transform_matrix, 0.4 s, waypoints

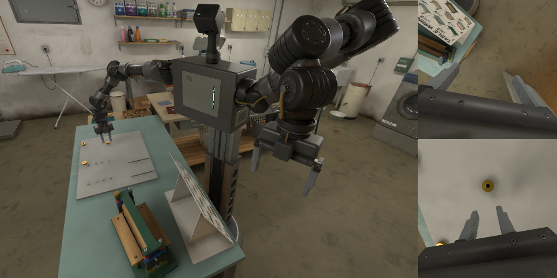R 277 -712 890, 0 1 -100, -98 18 0, 37. L 427 485 1356, 0 0 -100, 0 100 0, 110. Base. Camera 814 564 1668, -69 -51 -52, -61 79 5
right matrix: -0.178 -0.984 -0.004 0.277 -0.984 0.177 0.007 -0.712 -0.006 0.005 -1.000 0.890; gripper: 0.037
left matrix: -1.000 0.000 0.000 0.427 0.000 1.000 -0.001 0.485 0.000 -0.001 -1.000 1.356; gripper: 0.110
base: 0.000 0.000 0.000

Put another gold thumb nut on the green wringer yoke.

right matrix: -0.138 -0.990 0.000 0.257 -0.990 0.138 0.000 -0.754 0.000 0.000 -1.000 0.880
